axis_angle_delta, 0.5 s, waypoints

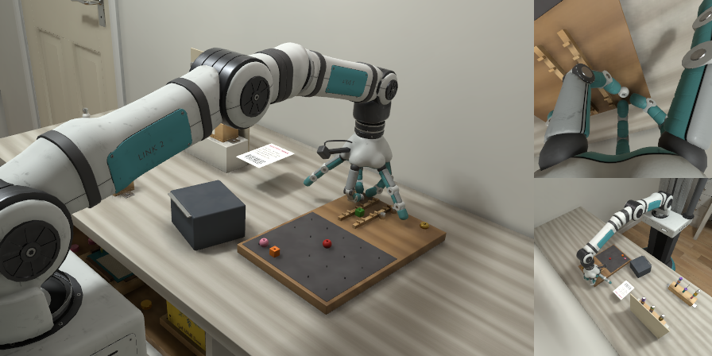R 805 41 30, 0 0 -100, 99 17 0, 22, tips 0 -19 132, 112 -37 129, 11 15 133, -11 15 133, -112 -36 129. Base. Camera -110 -565 622, 64 62 -46, 71 -70 3

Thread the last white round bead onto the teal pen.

position: 0.0 0.0 -0.6; rotation: -0.79 0.59 -0.16 0.1; thumb: 0.0 0.1 0.0; index: 0.0 0.0 0.0; middle: 0.0 0.0 0.0; ring: 0.0 -0.1 0.0; little: 0.0 0.0 0.0
